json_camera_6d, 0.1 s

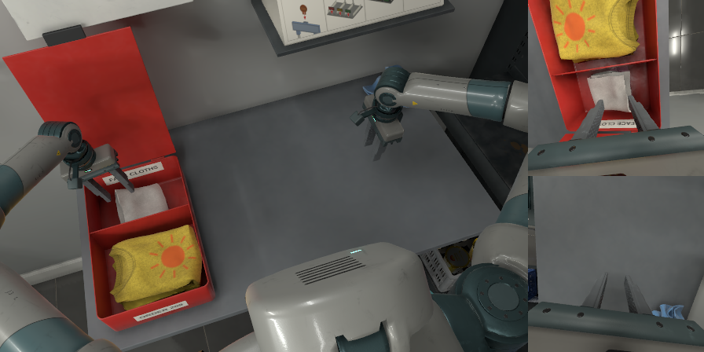R 297 -73 1207, 3 48 88, -30 -83 47, 40. L -390 42 1181, 21 49 85, -93 37 2, 57. Base. Camera 1126, -6 -55 -83
{"right": {"position": [0.297, -0.073, 1.207], "rotation": [-0.953, 0.278, -0.118, -0.300, -0.832, 0.467], "gripper": 0.040}, "left": {"position": [-0.390, 0.042, 1.181], "rotation": [0.301, 0.791, -0.533, -0.929, 0.369, 0.022], "gripper": 0.057}, "base": [0.000, 0.000, 0.000]}

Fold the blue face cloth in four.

{"right": {"position": [0.297, -0.073, 1.207], "rotation": [-0.954, 0.276, -0.120, -0.300, -0.832, 0.467], "gripper": 0.040}, "left": {"position": [-0.382, 0.018, 1.162], "rotation": [0.301, 0.786, -0.540, -0.940, 0.339, -0.031], "gripper": 0.057}, "base": [0.000, 0.000, 0.000]}
